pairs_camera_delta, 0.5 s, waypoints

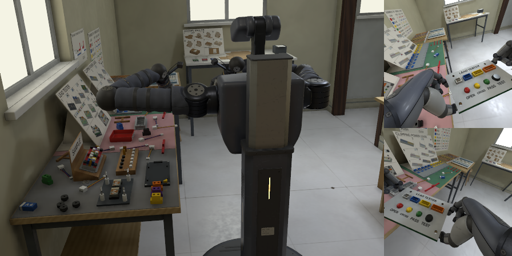R 93 -155 1848, -37 91 21, -28 -32 90, 29, tips 15 16 124, 15 78 126, 6 43 75, -10 40 66, -22 39 60. L -74 -133 1806, 44 80 41, 26 32 -91, 30, tips 15 -16 125, 15 -77 125, 6 -44 74, -10 -40 66, -22 -39 60. Base. Camera 659, -4 -94 -35

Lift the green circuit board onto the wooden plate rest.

R: position x=-2 y=+0 z=-2 rotation rx=+0.0 ry=-0.3 rz=+0.0 grip=+1 thumb thumb_x=+4 thumb_y=+0 thumb_z=+1 index index_x=+2 index_y=+0 index_z=-1 middle middle_x=+0 middle_y=+0 middle_z=+0 ring ring_x=+0 ring_y=+0 ring_z=-1 little little_x=+0 little_y=-1 little_z=+0 | L: position x=+2 y=-1 z=-1 rotation rx=+0.2 ry=+0.2 rz=-0.1 grip=+1 thumb thumb_x=+3 thumb_y=+0 thumb_z=-1 index index_x=+1 index_y=-1 index_z=+1 middle middle_x=+0 middle_y=+0 middle_z=+0 ring ring_x=+0 ring_y=+0 ring_z=+0 little little_x=+0 little_y=+0 little_z=+0 | base forward=+74 left=+0 turn_left=+0.0
